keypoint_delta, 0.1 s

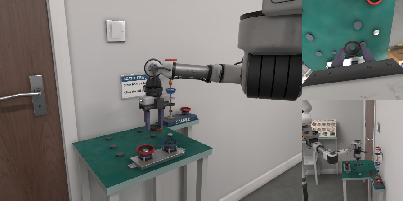R 8 280 802, 0 100 1, 83 -1 56, 50. Base. Camera 354, 0 22 98, 100 2 0

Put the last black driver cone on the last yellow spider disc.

R525501452503499500496501495 B500500500
